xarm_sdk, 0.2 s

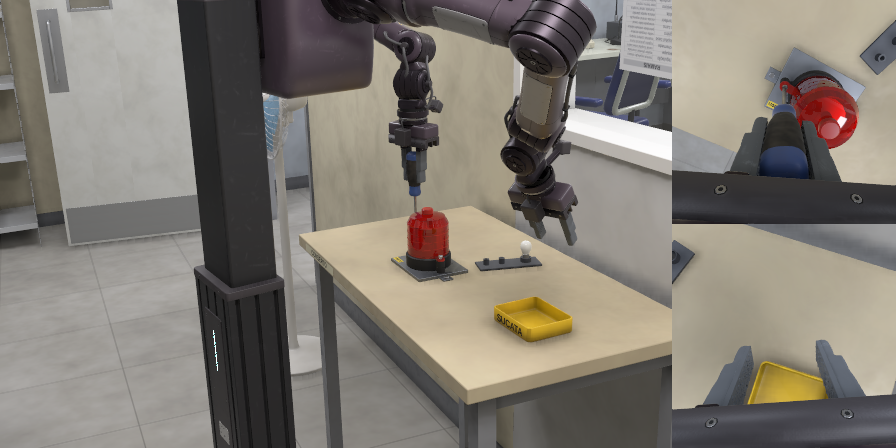R 428 -247 945, 48 13 -87, 26 -97 0, 55. L 400 172 978, 0 1 -100, 22 -97 0, 29. Base. Camera -651 -1378 1476, 45 84 -31, 87 -49 -5
right.set_servo_cartesian([427.9, -247.4, 944.6, 179.8, -29.8, 15.1])
right.set_gripper_position(429)
left.set_servo_cartesian([399.6, 172.0, 978.0, -179.7, -0.1, 12.9])
left.set_gripper_position(223)
base.move(0.0, 0.0, 0.0)

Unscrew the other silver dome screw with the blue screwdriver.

right.set_servo_cartesian([427.9, -247.4, 944.7, 179.8, -29.9, 15.0])
left.set_servo_cartesian([399.8, 171.8, 978.9, -179.7, 0.0, -15.0])
left.set_gripper_position(0)
